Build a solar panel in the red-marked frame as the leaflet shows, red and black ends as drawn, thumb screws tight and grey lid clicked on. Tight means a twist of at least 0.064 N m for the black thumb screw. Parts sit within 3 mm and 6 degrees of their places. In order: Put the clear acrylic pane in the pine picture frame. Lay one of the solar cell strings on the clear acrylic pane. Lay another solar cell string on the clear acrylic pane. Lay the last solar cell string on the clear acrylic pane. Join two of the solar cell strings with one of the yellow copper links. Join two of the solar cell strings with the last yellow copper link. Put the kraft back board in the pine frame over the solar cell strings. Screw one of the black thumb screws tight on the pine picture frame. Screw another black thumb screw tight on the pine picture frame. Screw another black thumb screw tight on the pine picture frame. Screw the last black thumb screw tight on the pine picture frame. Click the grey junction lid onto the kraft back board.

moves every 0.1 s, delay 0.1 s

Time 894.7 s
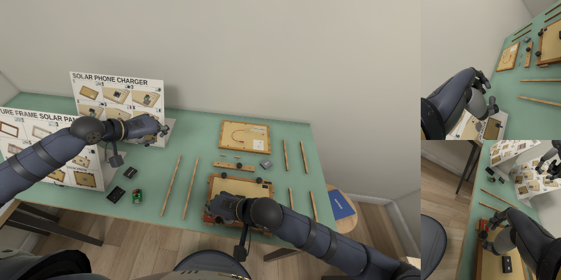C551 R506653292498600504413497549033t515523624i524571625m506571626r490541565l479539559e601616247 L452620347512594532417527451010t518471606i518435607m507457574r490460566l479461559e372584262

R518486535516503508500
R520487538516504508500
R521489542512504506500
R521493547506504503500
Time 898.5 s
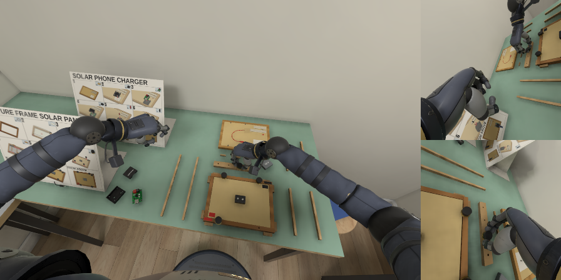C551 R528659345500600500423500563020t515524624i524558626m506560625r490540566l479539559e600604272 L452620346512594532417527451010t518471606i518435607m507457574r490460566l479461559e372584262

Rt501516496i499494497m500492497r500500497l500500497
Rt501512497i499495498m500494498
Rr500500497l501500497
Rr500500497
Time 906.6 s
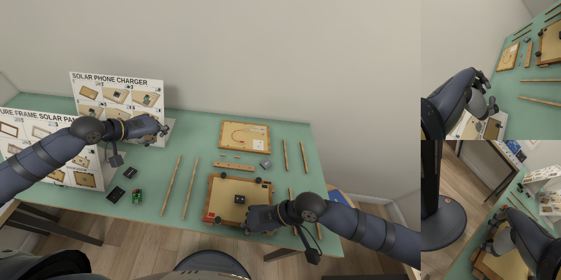C551 R533658281500600500400500498029t521518624i524563625m506562625r490543556l478541551e623593246 L452620347512594532417527451010t518471606i518435607m507457574r490460566l479461559e371584262

R496500510t496506500
R499500512t493505499
R503499513
R506500514t489500500
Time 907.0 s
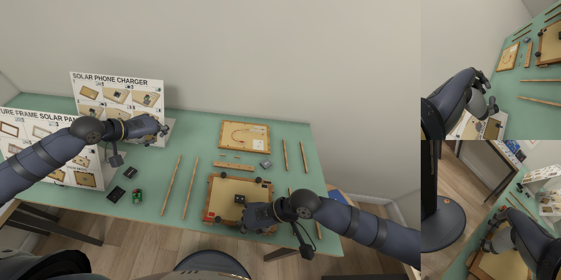C551 R532658283500600499400500498020t527527623i524563625m506562625r490543556l478541551e622594248 L452619347512594532417527451010t518471606i518435607m507457574r490460566l479461559e372584263

R510500513t488495501
R513501510t485489502
R515503505t484483503
R516504499t487478504
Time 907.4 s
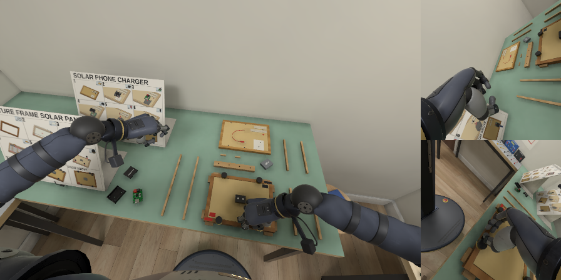C551 R533657286500600500400500498008t520539620i524563625m506562625r490543556l478541551e623593248 L452620347512594532417527451010t518471606i518435607m507457574r490460566l479461559e372584263

R514503494t493474504
R508501490t500482501 L502499499
R501500491t506502501i500504501m500505501r500498503l501498502
R496500492t508511500r500498506l501498505 L498500500
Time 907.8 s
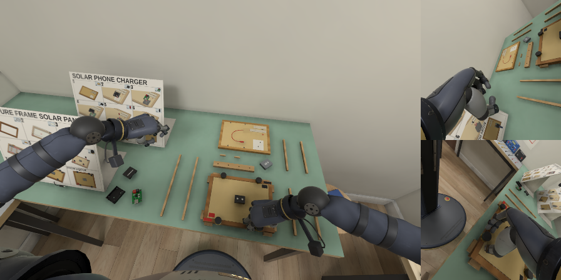C551 R537658284500600500400500498034t507513624i524563625m506562625r490543556l478541551e625590245 L452619347512594532417527451010t518471606i518435607m507457574r490460566l479461559e371584263

R494500494t507512500i500503500m500504500r500499505l500499504
R493500495t504508500r500500503l500500502
R491500497t503509500r500500502l500500502
R490500500t502511499r500500502
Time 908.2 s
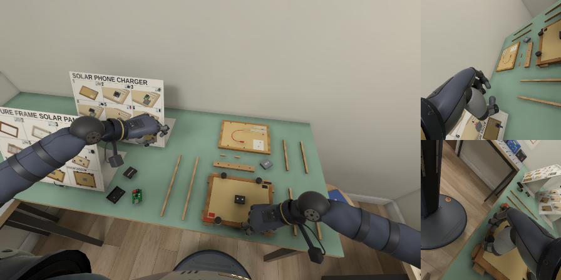C551 R536658281501600500400501498033t514519625i524566625m506567625r490541561l478540555e625591244 L451620346512594532417527451010t518471606i518435607m507457574r490460566l479461559e371584262

R490499504t500512498r500500502
R491499508t497512498r500500502l500500502
R495500511t495509498
R500500513t493504499
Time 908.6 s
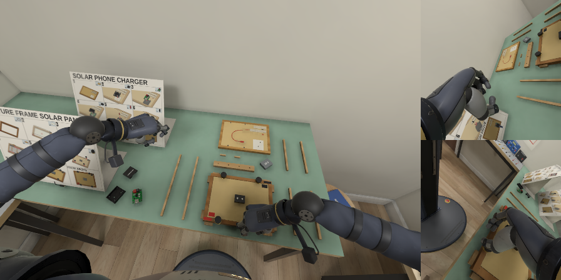C551 R532658282500600500400500498020t521532624i524567625m506567625r490541564l478539558e622594247 L452619347512594532417527451010t518471606i518435607m507457574r490460566l479461559e372584263

R504500512t492498500
R507501510t493494501
R510502507t495491502
R511501504t497489502
